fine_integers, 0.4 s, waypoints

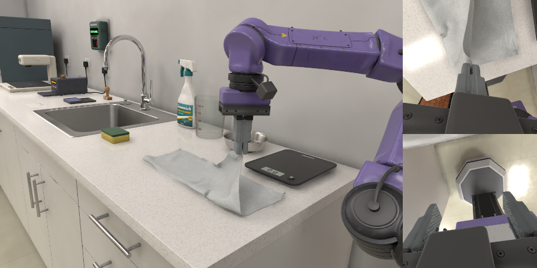R 353 62 1061, 0 0 -100, 0 -100 0, 94. L 40 515 1034, 0 0 -100, 82 -57 0, 2. Camera -431 117 1238, 64 71 -28, 75 -66 3
35297,6245,106127,-31407,13,39,9400,3967,51464,103409,-27828,-14490,35,184

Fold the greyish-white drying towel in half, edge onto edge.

35259,6291,106143,-31403,14,36,9400,4583,51076,103237,-27958,-14313,23,0
